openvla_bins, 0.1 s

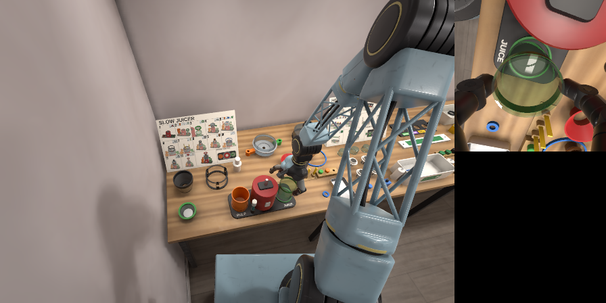R 290 150 989, -1 63 77, -46 -69 56, 76, tips 0 -53 176, 30 95 176, 0 46 178, -30 95 176. Base. Camera 984, 0 -65 -76

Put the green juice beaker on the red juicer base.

127 129 130 128 128 128 102 128 128 128 128 128 128 128 128 128 128 128 128 128 128 128
